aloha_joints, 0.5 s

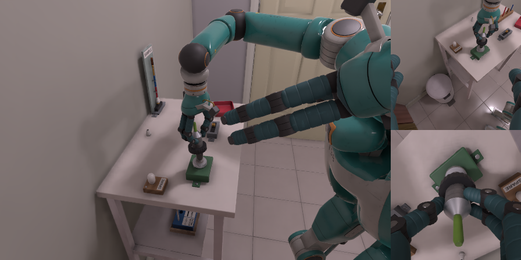R joints 85 72 -65 114 -89 88 -154, 442 -233 143, 0 0 -100, 83 56 -1, 22, tips 0 -20 145, 12 17 146, -12 21 147. L joints 75 69 -5 134 -81 82 -70, 383 106 424, 43 -67 -61, -87 -48 -10, 126, tips 0 75 145, 12 -74 147, -12 -74 147. Torso joints 451. Base. Camera 518 350 584, -10 -81 -58, -99 15 -4
[1.311, 1.202, -0.082, 2.335, -1.405, 1.427, -1.229, 1.00, 0.000, 0.075, 0.145, 0.012, -0.074, 0.147, -0.012, -0.074, 0.147, 1.488, 1.265, -1.132, 1.987, -1.548, 1.537, -2.683, 0.18, 0.000, -0.020, 0.145, 0.012, 0.017, 0.146, -0.012, 0.021, 0.147, 0.451, 0.000, 0.000, 0.000]

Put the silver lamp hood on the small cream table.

[1.311, 1.202, -0.081, 2.335, -1.405, 1.428, -1.229, 1.00, 0.000, 0.075, 0.145, 0.012, -0.074, 0.147, -0.012, -0.074, 0.147, 1.503, 1.264, -1.117, 1.789, -1.530, 1.575, -1.989, 0.06, 0.000, 0.006, 0.133, 0.012, 0.003, 0.141, -0.012, -0.003, 0.137, 0.451, 0.000, 0.000, 0.000]
